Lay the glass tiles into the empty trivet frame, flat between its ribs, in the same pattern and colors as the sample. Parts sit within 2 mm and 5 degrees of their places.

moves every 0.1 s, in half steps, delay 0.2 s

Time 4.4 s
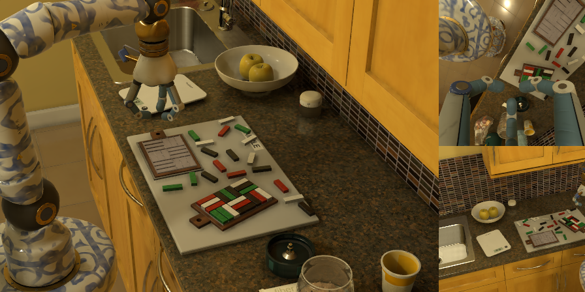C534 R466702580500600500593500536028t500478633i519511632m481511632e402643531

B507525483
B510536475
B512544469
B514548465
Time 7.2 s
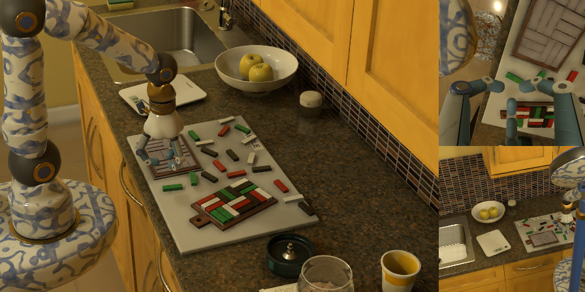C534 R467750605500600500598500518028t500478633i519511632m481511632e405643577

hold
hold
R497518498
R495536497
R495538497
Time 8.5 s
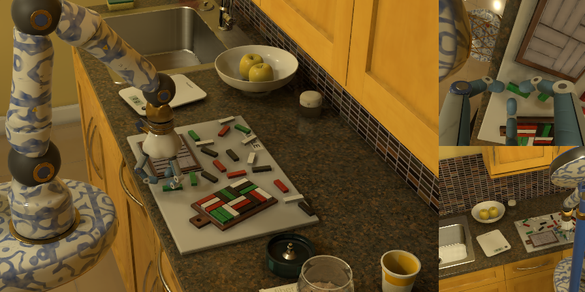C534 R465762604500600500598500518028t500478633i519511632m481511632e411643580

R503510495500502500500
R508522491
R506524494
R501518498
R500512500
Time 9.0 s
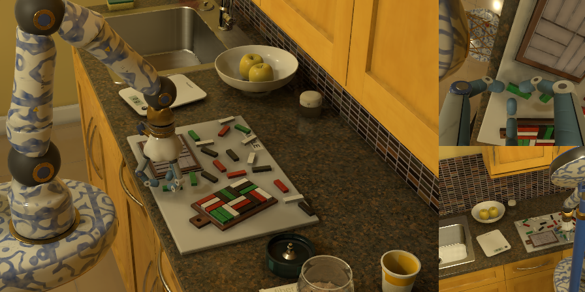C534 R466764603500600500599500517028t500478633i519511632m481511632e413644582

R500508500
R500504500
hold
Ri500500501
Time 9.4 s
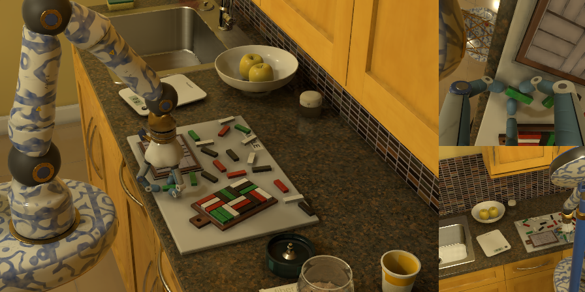C534 R466767603500600500599500517028t500478632i519511632m481511632e415644583

hold
Rm500501501
R500496500i500501501
R501490498
R501490498
Rm500499500
Ri500499500
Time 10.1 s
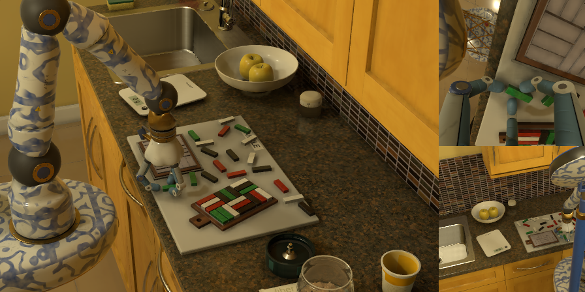C534 R466766603500600500599500517028t500478633i519512633m481512633e414644582

hold
Rt500503500i497498500m503498500
Rt500505500i495497500m505498500
Rm505498500
Rt500504500i495497500m505497500
Rt500504500i495497500m505497500
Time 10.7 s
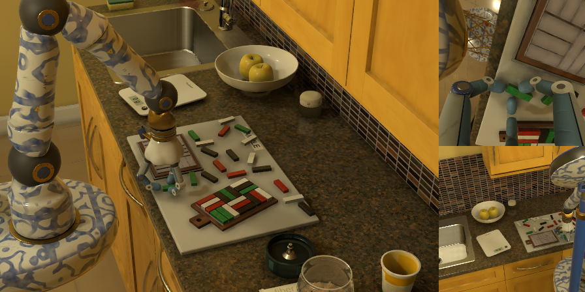C534 R466766603500600500599500517023t500480633i517510633m483510633e414644582

Rt500504500i495497500m505497500
Rt500499500i498500499m502499499
Rt500500499i497499497m503499497
hold
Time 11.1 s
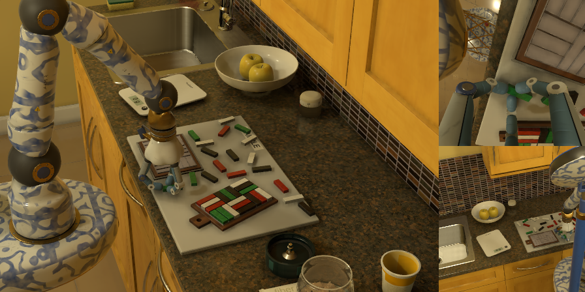C534 R466766603500600500599500517015t500485633i514507634m486507634e414644582

R500494500
R501486503
R500476516500496500500
R501472533500494500500
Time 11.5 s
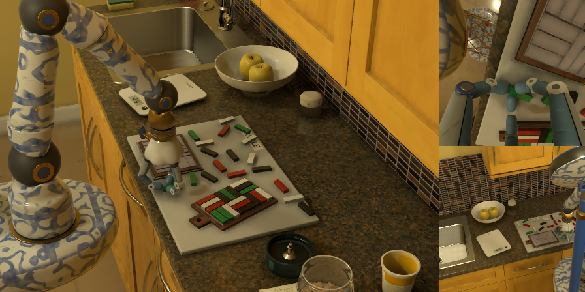C534 R466765603500600500599500517015t500484632i514507633m486507633e414644582

R504472560500492500500
R505476582502490501500
R504486591502490501500
R503496593500490500500
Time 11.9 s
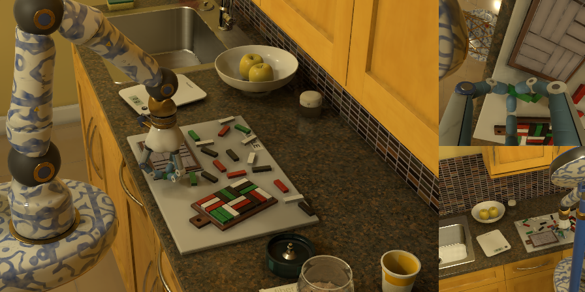C534 R467760610500600500598500521015t500484632i514507633m486507633e412644582

R504504591500488500500
R504508584502488501500
R504508560502492501500
R501506538503494499500
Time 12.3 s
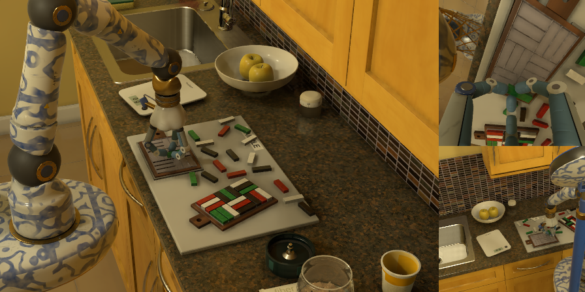C534 R467758630500600499596500529015t500484632i514507633m486507633e417646590

R500504516
hold
hold
hold
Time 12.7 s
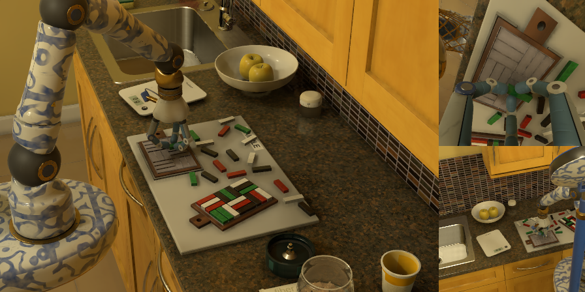C534 R468760640500600500594500534015t500484632i514507633m486507633e421648595

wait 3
R500506500500502500500
R500512500500504500500
R500512500500504500500
R500510500500504500500
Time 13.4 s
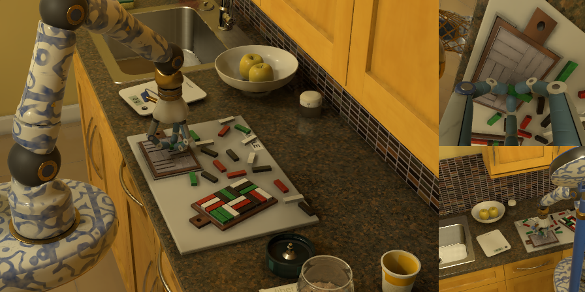C534 R468760640500600500594500533015t500484632i514507633m486507633e421648595

R500510500
R500508500
hold
R500500500
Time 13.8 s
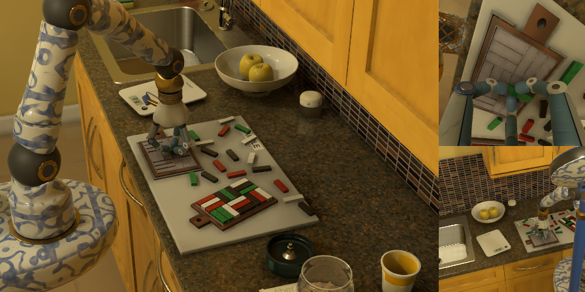C534 R468763640500600500595500530015t500484632i514507633m486507633e422649597

hold
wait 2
Rt500497500i501502499m499501499
Rt500495500i504504499m496503499
Rt500494501i505504500m495504500
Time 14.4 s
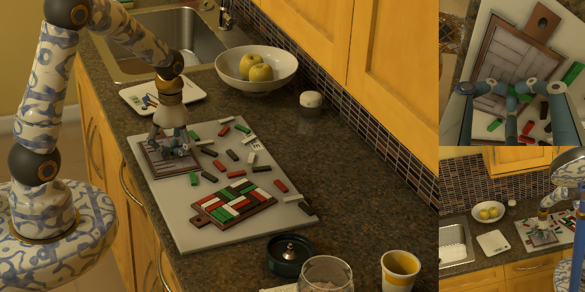C534 R468763640500600500595500530015t500484632i514507633m486507633e422649597

Rt500496500
Rt500498500
hold
hold
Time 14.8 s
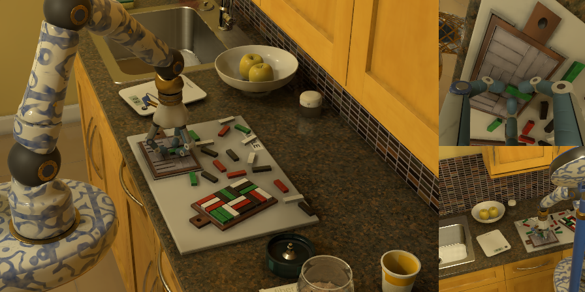C534 R468763640500600500595500530027t500478632i519511633m481511633e422649597

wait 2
R500492500
R501486498500502500500
R510484494500510500500
R522484490500520500500
R542486481498528499500
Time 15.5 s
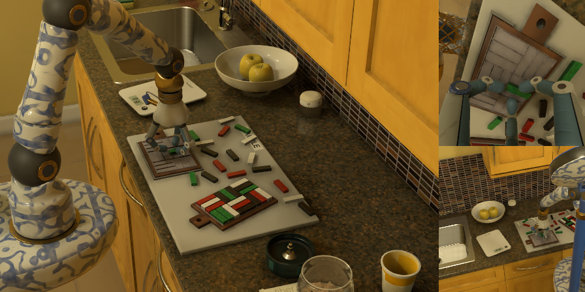C534 R468762640500600500595500530027t500478632i519511633m481511633e422648596

R556490473498532499500
R562496469500536500500
R561498471500536500500
R561500471500536500500
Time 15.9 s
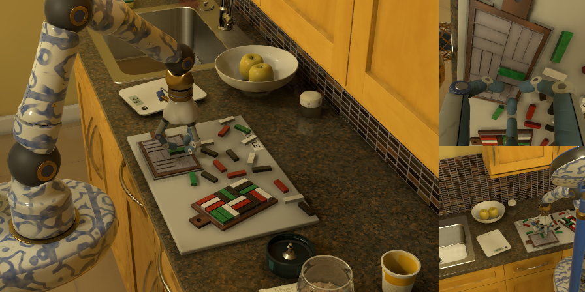C534 R476759636500600500599500511027t500478632i519511633m481511633e424649596

R561500471500536500500
R562500469500536500500
R562500469499534497500
R561500471499534497500
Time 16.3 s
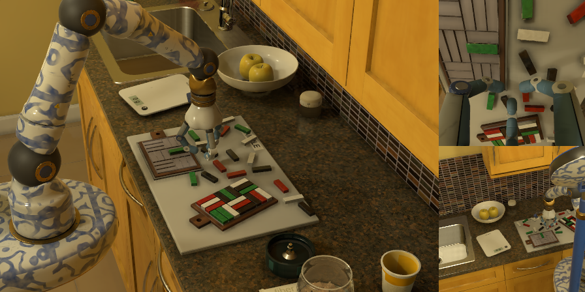C534 R490759630499600500599501483027t500478632i519511633m481511633e430652597

R561500471501536498500
R562500469500536500500
R562500469498536499500
R561500471498534499500
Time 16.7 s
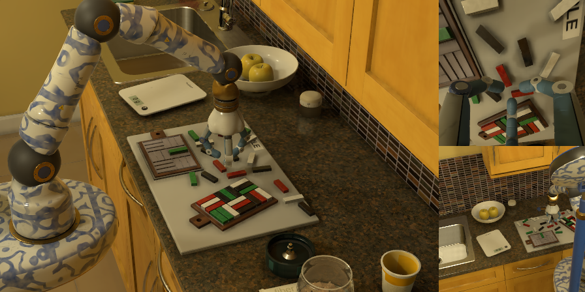C534 R504759623499600500590501457027t500478632i519511633m481511633e438656599

R563500472501534498500
R563500472501536498500
R562500469499536497500
R558506472498536499500
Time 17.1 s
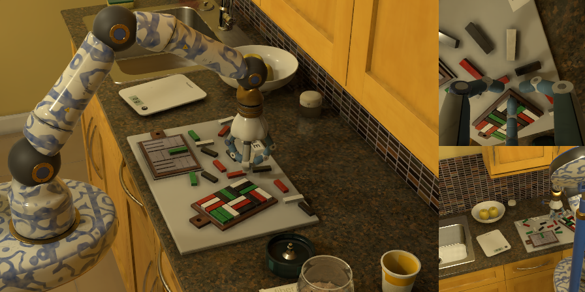C534 R518759617499600500576501435027t500478632i519511633m481511633e447662600

R556510473500534500500
R542512481501528498500
R526512487499522497500
R512506495499512497500
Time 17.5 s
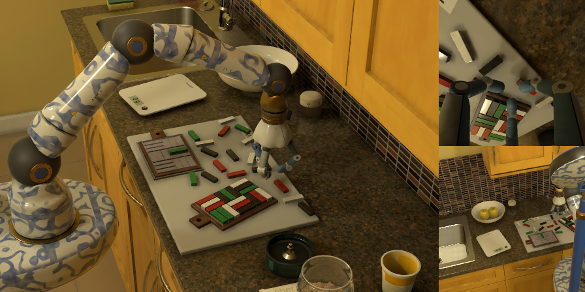C534 R531760611499600500555500417027t500478632i519511633m481511633e456670600

R503502499
hold
hold
hold
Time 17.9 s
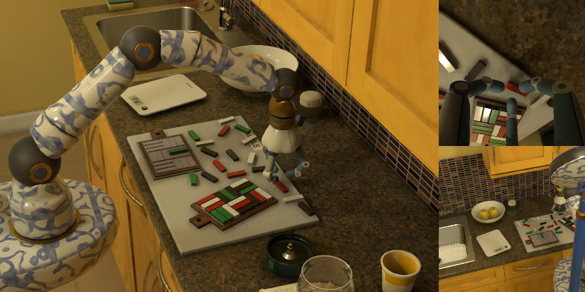C534 R535761609500600500546500411027t500478632i519511633m481511633e458672600

R497510498
R496520495
R498520496
R498514499
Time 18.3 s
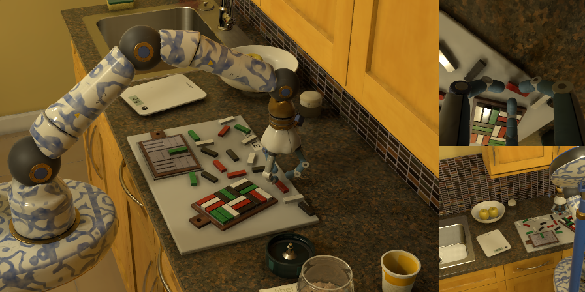C534 R534762609500600500546500411027t500478632i519511633m481511633e458672600

R498508499
hold
hold
hold
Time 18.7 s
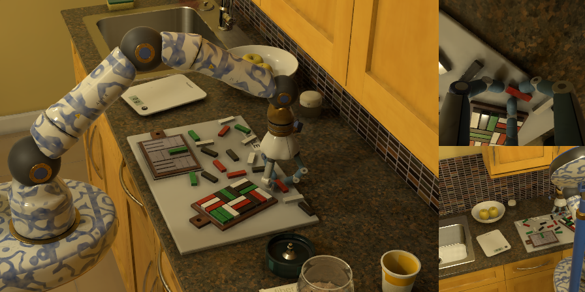C534 R534766609500600500546500411027t500478632i519511633m481511633e459673601

Rt500506500i495497500m505497500
hold
hold
Rt500504500i495497500m505497500
Rt500503500i495497500m505497500
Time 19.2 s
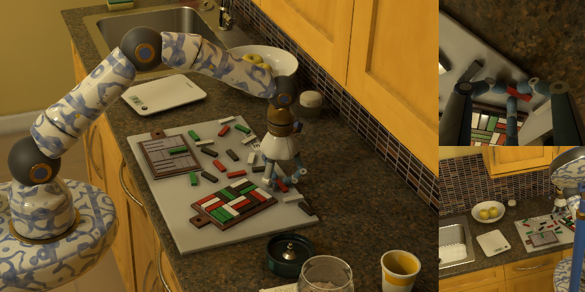C534 R534766609500600500546500411018t500483632i515509633m485509633e459673601

Rt500501500i499500499m501500499
Rt500500499i497499497m503499497
hold
R500496500
R500488500
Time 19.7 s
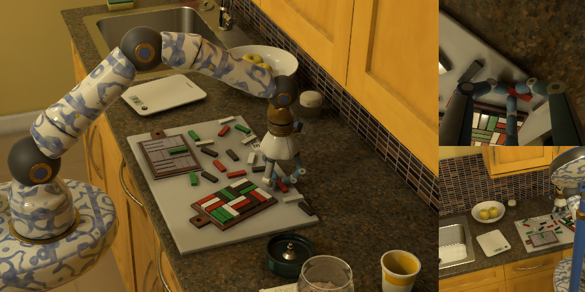C534 R534766609500600500546500411015t500485633i514507633m486508633e459673601

R492480505
R478474513
R458472528500502500500e461470514
R434472545500504500500e444458520
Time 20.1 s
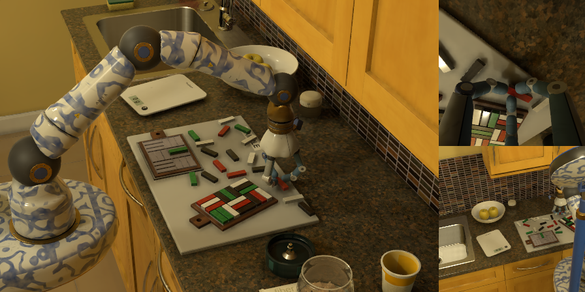C534 R533763609500600500546500411015t500484632i514507633m486507633e458672600

R417478553500506500500e436454518
R415490554
R416498555501504503500
R415498557501504503500
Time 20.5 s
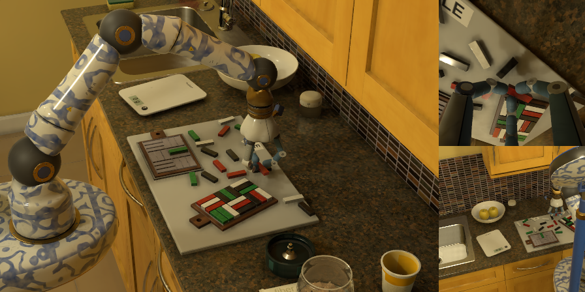C534 R520758618501600500544500410015t500484632i514507633m486507633e446663604

R416498555499504502500
R414500556500504500500
R415500554500506500500
R416498555
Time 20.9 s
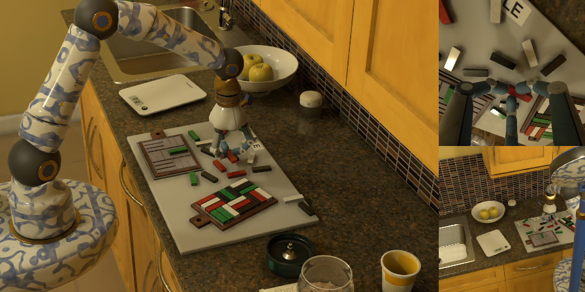C534 R501758630500600500541500409015t500484632i514507633m486507633e434656606

R415498557501504503500i497500498
R415500557501506503500
R416502555
R417504553500504500500
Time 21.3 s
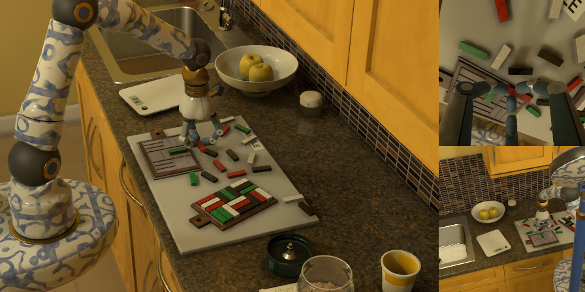C534 R482758642500600500538500407015t500484632i514507633m486507633e423652606

R432506544500504500500i497500499
R455506529
R476506516501502503500
Ri497499499
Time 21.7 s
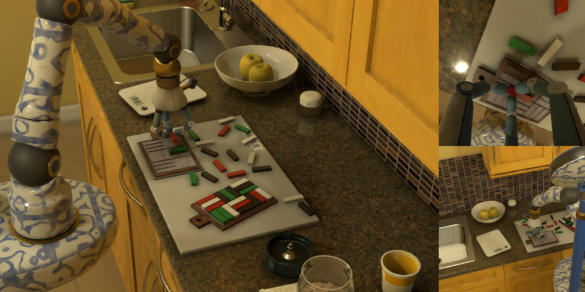C534 R465759653501600500535500406015t500484632i514507633m486507633e416650607

hold
hold
hold
hold
